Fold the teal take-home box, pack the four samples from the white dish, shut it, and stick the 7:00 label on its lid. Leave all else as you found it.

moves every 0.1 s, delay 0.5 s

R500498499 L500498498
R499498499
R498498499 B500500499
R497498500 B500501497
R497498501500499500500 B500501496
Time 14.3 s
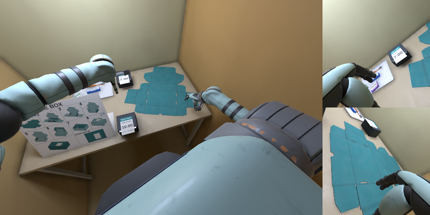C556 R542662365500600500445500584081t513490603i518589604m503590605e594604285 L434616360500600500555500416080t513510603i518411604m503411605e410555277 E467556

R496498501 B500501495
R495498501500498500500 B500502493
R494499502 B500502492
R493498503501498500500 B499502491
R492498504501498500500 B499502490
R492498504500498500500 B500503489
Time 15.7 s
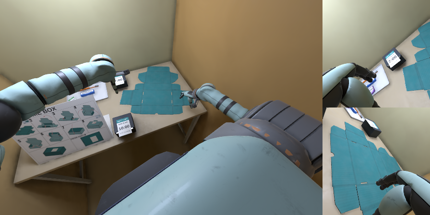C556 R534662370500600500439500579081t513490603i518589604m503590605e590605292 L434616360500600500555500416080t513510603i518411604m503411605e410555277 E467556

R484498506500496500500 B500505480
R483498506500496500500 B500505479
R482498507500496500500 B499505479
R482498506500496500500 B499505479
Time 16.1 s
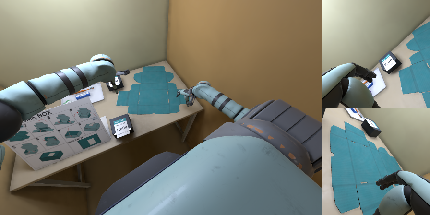C556 R528662373500600500435500576081t513490603i518589604m503590605e586606297 L434616361500600500555500416080t513510603i518411604m503411605e411555277 E467556

R482497505500495500500 B499505478
R481498505500495500500 B500506477
R481498506501496500500 B500506476
R479498506501495500500 B499506476
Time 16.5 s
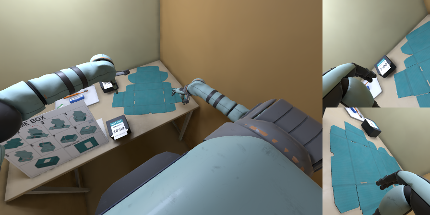C556 R521662376500600500430500572081t513490603i518589604m503590605e581606303 L434616360500600500555500416080t513510603i518411604m503411605e411555277 E467556

R479498505500495500500 B499506476
R480498504500495500500 B499506476
R480497504500495501500 B499506476
R479497504500495501500 B500506476
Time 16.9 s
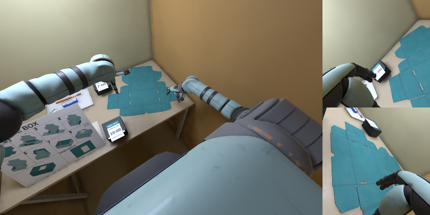C556 R513662380500600500426501567081t513490603i518589604m503590605e575607308 L434616360500600500555500416080t513510603i518411604m503411605e410555277 E467556

R479498503500495500500 B500506476
R479499504500496500500 B499506476
R479498503501496500500 B499506476
R479497502501495500500 B500506476
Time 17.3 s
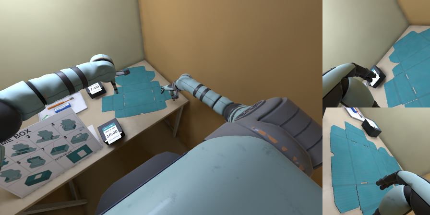C556 R504662382500600500421500561081t513490603i518589604m503590605e568606313 L434616360500600500555500416080t513510603i518411604m503411605e411555277 E467556

R480497502500495500500 B500506476
R479498501500495500500 B499505476
R480498501501495500500 B499505477
R481498501500496500500 B499506478
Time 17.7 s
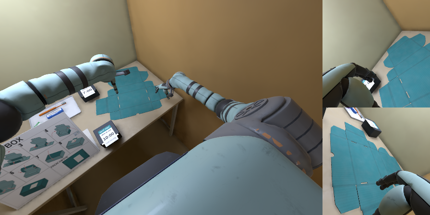C556 R495662384500600499416500555081t513490603i518589604m503590605e561606317 L434616360500600500555500416080t513510603i518411604m503411605e411555277 E467556

R481498500500496500500 B499506479
R480498499501496500500 B500505479
R481498499500496500500 B500505479
R483498500500496500500 B499505480
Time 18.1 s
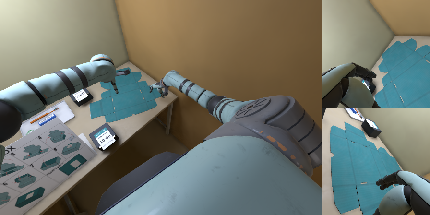C556 R486662386500600500412500548081t513490603i518589604m503590605e553605321 L434616360500600500555500416080t513510603i518411604m503411605e411555277 E467556

R484498500500496500500 B499504481
R485497498500496500500 B500504482
R485498498500497500500 B500504483
R485498498501497500500 B499504484
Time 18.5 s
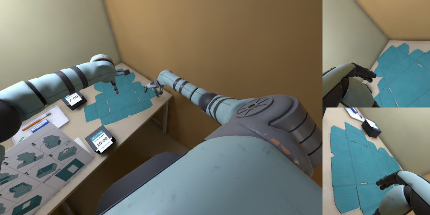C556 R477662387500600500409500543081t513490603i518589604m503590605e545603324 L434616360500600500555500416080t513510603i518411604m503411605e411555277 E467556

R486498498501497500500 B499504484
R488498498500497500500 B500504485
R488497497500497500500 B500504487
R489498497500498500500 B499503488
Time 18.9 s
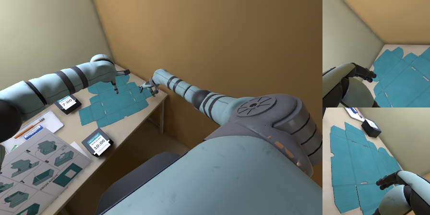C556 R470662387500600499407500537081t513490603i518589604m503590605e538601326 L434616360500600500555500416080t513510603i518411604m503411605e411555277 E467556

R491498498500498500500 B499502489
R492498498 B500502490
R493498498500498500500 B500502491
R494497498 B500502492
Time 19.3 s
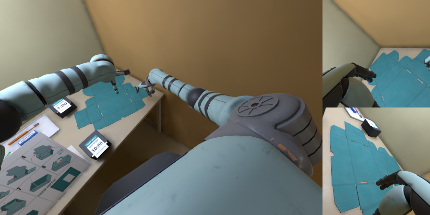C556 R464662386500600500405500532081t513490603i518589604m503590605e532599327 L434616360500600500555500416080t513510603i518411604m503411605e411555277 E467556

R494498497501499500500 B500502494
R495498497 B500501495
R497497498500499500500 B500501496
R499497498
